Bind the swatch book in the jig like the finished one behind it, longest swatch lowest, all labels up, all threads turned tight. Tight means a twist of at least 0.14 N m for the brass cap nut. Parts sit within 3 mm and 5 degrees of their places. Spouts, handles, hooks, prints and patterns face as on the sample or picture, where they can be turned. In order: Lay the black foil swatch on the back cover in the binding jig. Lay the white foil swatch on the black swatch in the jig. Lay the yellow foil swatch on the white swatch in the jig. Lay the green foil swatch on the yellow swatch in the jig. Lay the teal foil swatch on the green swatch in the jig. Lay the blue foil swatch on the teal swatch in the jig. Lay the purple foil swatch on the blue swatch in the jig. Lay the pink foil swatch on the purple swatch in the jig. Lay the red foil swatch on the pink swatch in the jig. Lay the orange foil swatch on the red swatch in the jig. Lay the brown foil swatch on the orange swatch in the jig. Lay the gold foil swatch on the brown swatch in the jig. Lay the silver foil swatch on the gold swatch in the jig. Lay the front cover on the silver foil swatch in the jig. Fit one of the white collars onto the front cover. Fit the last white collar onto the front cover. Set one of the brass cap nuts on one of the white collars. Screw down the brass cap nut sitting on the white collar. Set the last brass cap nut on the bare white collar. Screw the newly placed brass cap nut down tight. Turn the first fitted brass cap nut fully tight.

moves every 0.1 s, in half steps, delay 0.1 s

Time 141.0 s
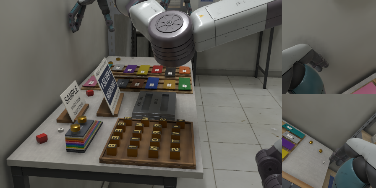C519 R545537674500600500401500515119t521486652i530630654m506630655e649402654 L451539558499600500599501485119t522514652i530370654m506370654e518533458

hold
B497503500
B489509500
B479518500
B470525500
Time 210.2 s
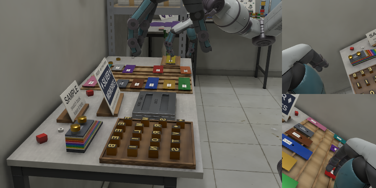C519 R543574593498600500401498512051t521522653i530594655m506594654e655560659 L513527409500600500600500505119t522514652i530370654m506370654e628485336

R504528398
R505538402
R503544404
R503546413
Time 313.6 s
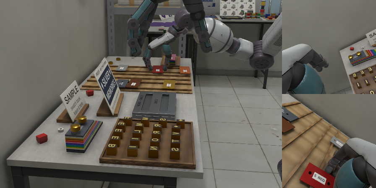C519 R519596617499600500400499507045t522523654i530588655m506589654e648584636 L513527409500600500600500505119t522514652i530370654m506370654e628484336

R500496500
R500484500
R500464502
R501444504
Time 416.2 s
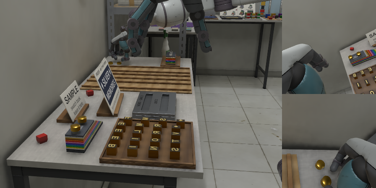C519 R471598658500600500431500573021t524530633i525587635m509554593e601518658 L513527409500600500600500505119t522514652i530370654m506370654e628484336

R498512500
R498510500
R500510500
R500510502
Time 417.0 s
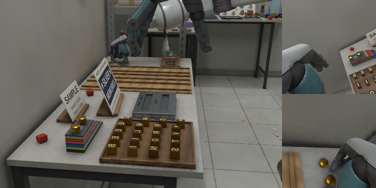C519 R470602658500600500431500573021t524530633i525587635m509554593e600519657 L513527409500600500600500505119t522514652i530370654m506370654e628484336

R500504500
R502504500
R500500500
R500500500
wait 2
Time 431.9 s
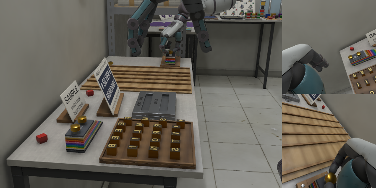C519 R536586645500600501419501442010t524536633i526579635m508554593e663501678 L513527409500600500600500505119t522514652i530370654m506370654e628484336

R498498499498502500500t500501499i500498499m500500499
R502502501500532498500t501507497i501496497m500499496
R504500501500548498500t501509497i501494497
R504498499498556500500i501494497m500500496
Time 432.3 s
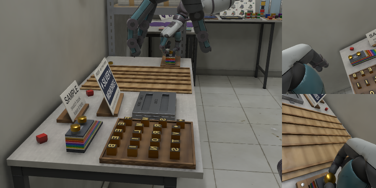C519 R536586646501600500416501446009t524536633i527577635m508554590e662500678 L513527409500600500600500505119t522514652i530370654m506370654e628484336

R502498500499558502500t501508498i501492497m501500496
R502498500500556500500m501500496
R501498498500556500500m500500496
R501498498500556500500m500500496
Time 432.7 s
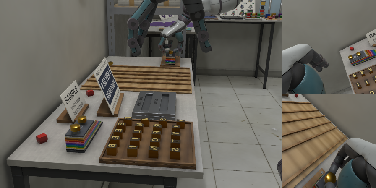C519 R536586646501600500401501484008t523537633i526576635m509554585e667499678 L513527409500600500600500505119t522514652i530370654m506370654e628484336

R501498498500556502500
R503500497500562500500m500500496
R503500497502570500500
R501500498502574500500
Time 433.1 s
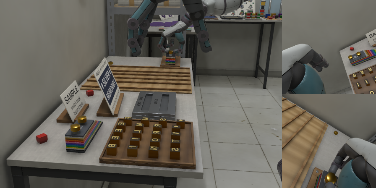C519 R537586646501600499404501528008t523537633i526576635m509554581e667500678 L513527409500600500600500505119t522514652i530370654m506370654e628484336

R501500498502584500500m500502498e444514499
R501500498502598500500
R501500496502574500500t501504499i501496499m500501500
R499500496503520497500t499500500i500499500m500498501
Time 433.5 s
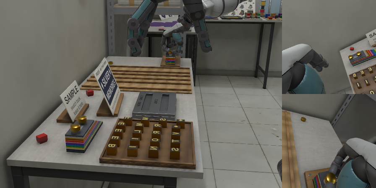C519 R537586646499600499439500579009t523537633i526576635m509556578e656503678 L513527409500600500600500505119t522514652i530370654m506370654e628484336

R500500500503466497500t500499500i500501500
R500500500502428500500
R500498502500412502500t501499500i500501499
R499498502500418502500t500498500
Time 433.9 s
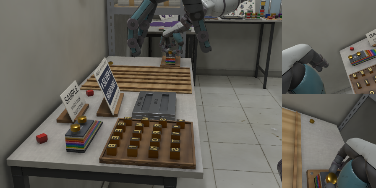C519 R537586646501600500418501558010t523536633i526579636m509554580e658503678 L513527409500600500600500505119t522514652i530370654m506370654e628484336

R499498502500428502500t500495500i499503499
R496500501500432500500t500498500i500501500
R497500503498436500500i500502500
R498500500498440500500t501502500i500502500m500500506
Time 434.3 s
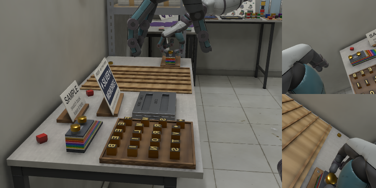C519 R536586646501600501400501508015t523532633i526581635m509554580e667500678 L513527409500600500600500505119t522514652i530370654m506370654e628484336

R499498502499442502500m500500507
R496498501499446502500m500501509
R496498501498462500500m500501507
Rm500501506
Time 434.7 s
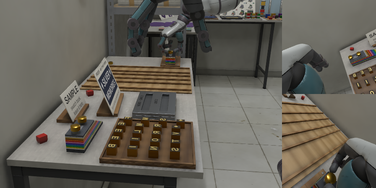C519 R536586646500600500405500468014t524534633i526583635m509554588e667500678 L513527409500600500600500505119t522514652i530370654m506370654e628484336

hold
R500500500500500500500
hold
R500500500500482500500t500504500i500496500
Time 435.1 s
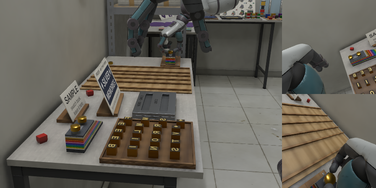C519 R536586646500600500406500465014t524534633i526583635m509555593e666500678 L513527409500600500600500505119t522514652i530370654m506370654e628484336

R500502498502458500500t500505500e478498501
R498502499502444500500t500502500i500496500
R496498499500446500500t500498500i500496501
R498500499498478500500t500499499i500499500
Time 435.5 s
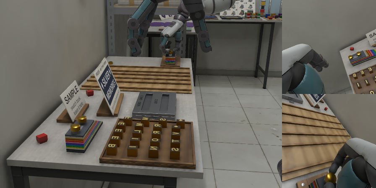C519 R536586645500600501421500438010t524536633i526579635m509555593e662500678 L513527409500600500600500505119t522514652i530370654m506370654e628484336

R500498500500516500500t501504498i501497498m500500498
R504498499500542498500t501508497i501495497m500499496
R504498499500552498500i501494497
R501498498498556500500t501508498i501493498m500500496
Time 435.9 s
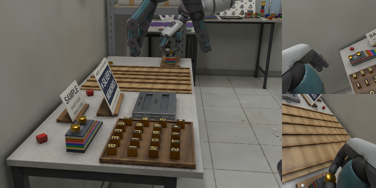C519 R536586646501600500414501450009t524536632i527577634m509554590e663500678 L513527409500600500600500505119t522514652i530370654m506370654e628484336

R501498498499556502500m500500496
R501498498500556500500t502508497m500500496
R501500498500556500500t502509497i501493497m500500496
R501500498500556500500m500500496
